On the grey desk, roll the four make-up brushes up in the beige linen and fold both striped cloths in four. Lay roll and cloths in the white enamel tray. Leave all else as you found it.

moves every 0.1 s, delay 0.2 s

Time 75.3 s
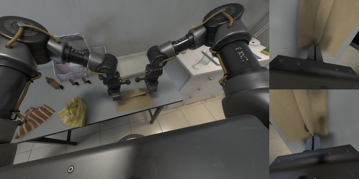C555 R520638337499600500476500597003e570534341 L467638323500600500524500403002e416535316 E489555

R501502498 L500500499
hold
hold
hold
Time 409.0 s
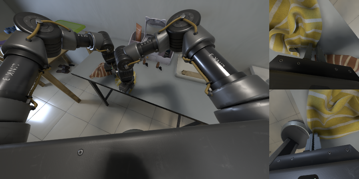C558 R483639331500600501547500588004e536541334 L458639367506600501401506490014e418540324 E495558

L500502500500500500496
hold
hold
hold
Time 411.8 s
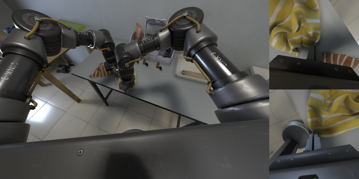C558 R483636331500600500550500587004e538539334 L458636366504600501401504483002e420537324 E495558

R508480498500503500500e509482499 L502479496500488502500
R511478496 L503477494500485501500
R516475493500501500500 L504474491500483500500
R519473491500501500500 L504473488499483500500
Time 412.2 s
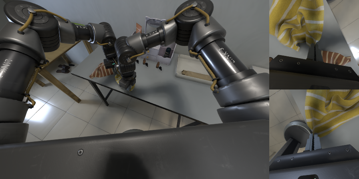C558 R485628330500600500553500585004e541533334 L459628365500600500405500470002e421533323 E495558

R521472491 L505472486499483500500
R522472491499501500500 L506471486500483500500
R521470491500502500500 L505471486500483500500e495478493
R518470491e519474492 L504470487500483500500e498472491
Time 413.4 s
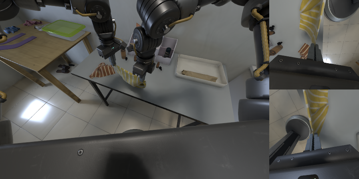C558 R505592322499600500552500585004e564502325 L464592351500600500438500421002e416506314 E495558

R508466497499497499500 L499466490500491500500e500475484
R507468497500497499500e510477482 L499467491500492501500e502474483
R504480498e505482486 L499479495500495501500e503481487
Re502492493 L498492498
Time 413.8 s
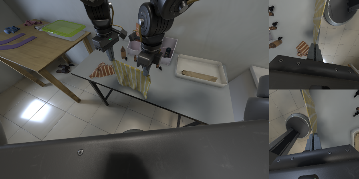C558 R508579321499600500548500588004e569494319 L464579346501600500449500414002e416496308 E495558

R501500500
hold
hold
hold
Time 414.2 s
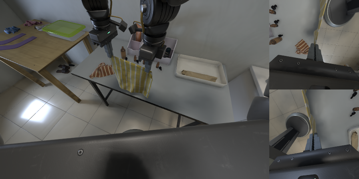C558 R509573320500600501547500588004e570489316 L464573344500600500453500412002e417491304 E495558

hold
hold
hold
hold
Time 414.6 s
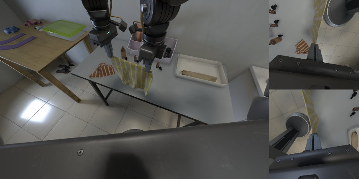C558 R509573320500600500547500588004e570489316 L464573344500600500453500412002e417491304 E495558

hold
hold
hold
hold
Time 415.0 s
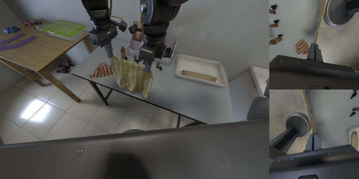C558 R509573320500600500547500588004e570489316 L464574344500600500453500412002e417491304 E495558

hold
hold
hold
hold
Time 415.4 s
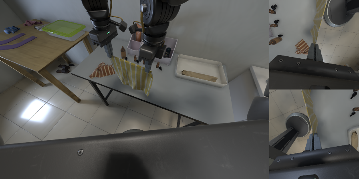C558 R509573320500600500547500588004e570489316 L464574344500600500453500412002e417491304 E495558

hold
hold
hold
hold
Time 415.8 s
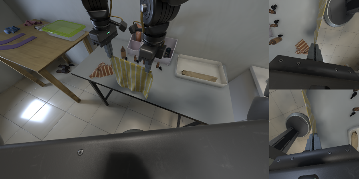C558 R509573320500600500547500588004e570489316 L464574344500600500453500412002e417491304 E495558

hold
hold
hold
hold
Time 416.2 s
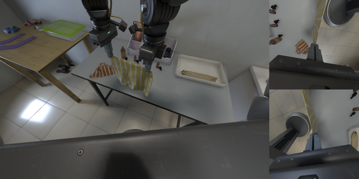C558 R509573320500600500547500588004e570489316 L464574344500600500453500412002e417491304 E495558

hold
hold
hold
hold
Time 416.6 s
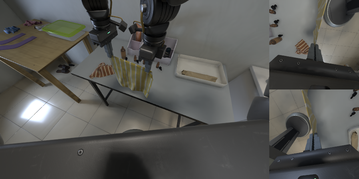C558 R509573320500600500547500588004e570489316 L464574344500600500453500412002e417491304 E495558

hold
hold
hold
hold
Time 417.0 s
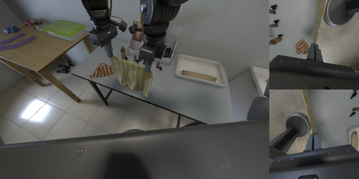C558 R509573320500600500547500588004e570489316 L464574344500600500453500412002e417491304 E495558

hold
hold
hold
hold
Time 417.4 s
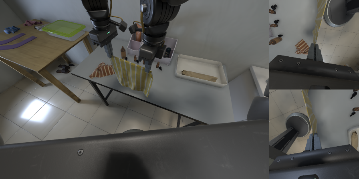C558 R509573320500600500547500588004e570489316 L464574344500600500453500412002e417491304 E495558

hold
hold
hold
hold
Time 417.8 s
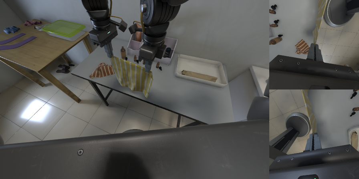C558 R509573320500600500547500588004e570489316 L464574344500600500453500412002e417491304 E495558

hold
hold
hold
hold
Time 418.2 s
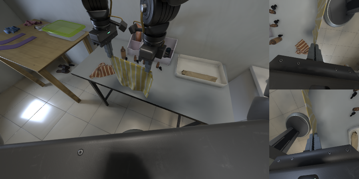C558 R509573320500600500547500588004e570489316 L464574344500600500453500412002e417491304 E495558

hold
hold
hold
hold
hold
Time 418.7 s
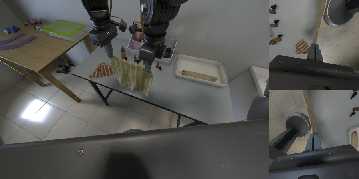C558 R509573320500600500547500588004e570489316 L464574344500600500453500412002e417491304 E495558

hold
hold
hold
B501500497
B507500485
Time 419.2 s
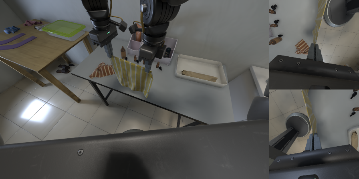C558 R509573320500600500547500588004e570489316 L464574344500600500453500412002e417491304 E495558

B516500466
R503502502 L501501503 B523499449
B525499443
R504502502499501500500 B523499448
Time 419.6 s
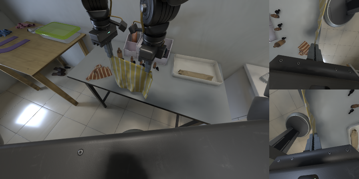C558 R509573320500600501547499588004e569489317 L464573345501600500453500412002e416491303 E495558

L499500500 B517499464
B508500483
L495499498
R498500498 L495500499
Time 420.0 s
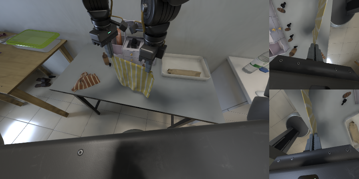C558 R509574320499600500547501588004e570489315 L465574344500600499453499412002e416491302 E495558

hold
hold
hold
hold
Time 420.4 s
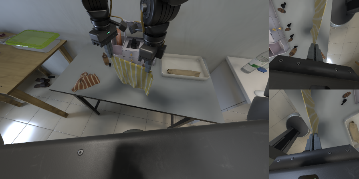C558 R509573320500600500547500588004e571489316 L464573344500600500453500412002e417491305 E495558

hold
R500500499500500500500 L500500499500500500500
R500500500 L500500500
hold
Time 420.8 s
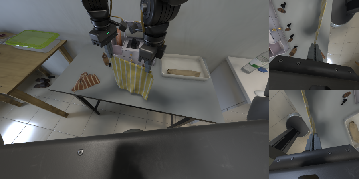C558 R509573320500600500547500588004e571490316 L464573344500600500453500412002e417491304 E495558

hold
R494501508501500499500 L492500509501500500500
R488501516 L486500516502500500500
R485501521501500498500 L483501521502500499500
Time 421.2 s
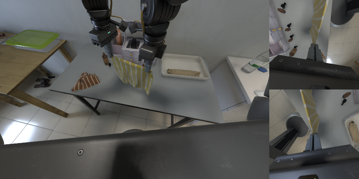C558 R509573320499600500547500588004e571489316 L464573344500600499453500412002e417491304 E495558

R485501521502500498500 L483502521502500499500
R487501520e481495497 L485501520502500499500
R490501519502499499500e482491493 L487500519502500500500
R492501518502499499500e484493495 L490499519503499500500
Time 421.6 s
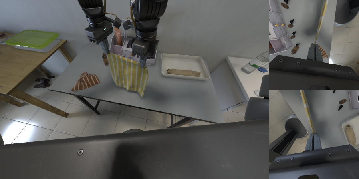C558 R503573328501600502547498588004e564490316 L458574352502600502453502412002e415492305 E495558

R494501518502499499500 L492500519
R497501518502500498500 L495501518503500499500
R500501517502500498500 L497502517
R502502515502500498500 L500501516502500499500
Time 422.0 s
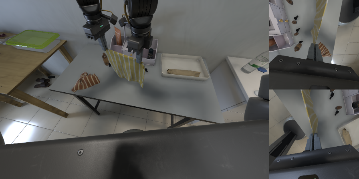C558 R500573336502600504546495589004e558488315 L455573359503600504454505411002e415494306 E495558

R504502514502500499500 L502501515502500500500
R505503514502500499500 L503502515503500500500
R505503515502500499500 L503503515503500500500
R504504515502500498500 L502503515502500499500
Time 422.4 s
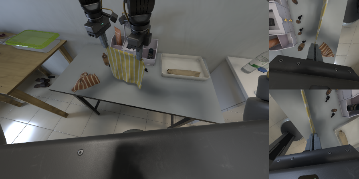C558 R500574342504600507545492589004e555488315 L455574365504600507454508411002e417495308 E495558

R504504515 L502504516502500499500
R504504514502500499500 L502504515502500499500
R505505514502500499500 L503504515503500500500
R505505514502501499500 L503504515503500500500
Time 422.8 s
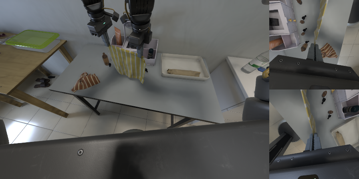C558 R502575348505599509545490589004e554489316 L457575371506599509454511412002e420498309 E495558

R504505513502501498500 L503505514
R503504509 L501504510
R502503504501500499500 L499502505501500500500
hold
